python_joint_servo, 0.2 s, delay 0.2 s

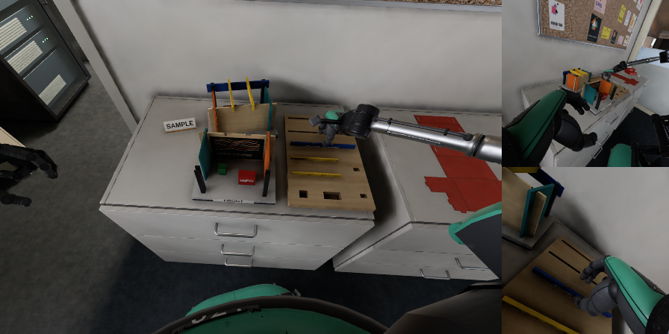R joints 49 68 -71 94 27 -43 71, 536 -390 783, 9 -2 -100, 95 -29 9, 32, tips 15 23 125, 24 71 126, 6 70 125, -10 40 66, -21 39 59. L joints 19 41 11 81 104 -102 -25, 414 312 949, -42 -64 -64, -74 65 -17, 45, tips 15 -17 125, 24 -77 125, 6 -77 126, -10 -41 66, -21 -39 60. Torso joints 275. Base. Head -14 50. Camera 113 -19 1318, 55 -16 -82, -25 -97 2
right.servo_j([0.854, 1.189, -1.239, 1.648, 0.478, -0.747, 1.237])
right.gripper.move(0.032)
right.move_thumb(0.015, 0.023, 0.125)
right.move_index(0.024, 0.071, 0.126)
right.move_middle(0.006, 0.070, 0.125)
right.move_ring(-0.010, 0.040, 0.066)
right.move_little(-0.021, 0.039, 0.059)
left.servo_j([0.331, 0.709, 0.188, 1.422, 1.822, -1.781, -0.438])
left.gripper.move(0.045)
left.move_thumb(0.015, -0.017, 0.125)
left.move_index(0.024, -0.077, 0.125)
left.move_middle(0.006, -0.077, 0.126)
left.move_ring(-0.010, -0.041, 0.066)
left.move_little(-0.021, -0.039, 0.060)
torso.move(0.275)
base.move(0.000, 0.000, 0.000)
head.move(-0.250, 0.869)

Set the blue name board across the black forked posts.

right.servo_j([0.820, 1.157, -1.245, 1.586, 0.447, -0.703, 1.252])
right.gripper.move(0.014)
right.move_thumb(0.015, 0.033, 0.125)
right.move_index(0.024, 0.060, 0.126)
right.move_middle(0.006, 0.061, 0.125)
right.move_ring(-0.010, 0.040, 0.065)
right.move_little(-0.021, 0.039, 0.060)
head.move(-0.249, 0.869)
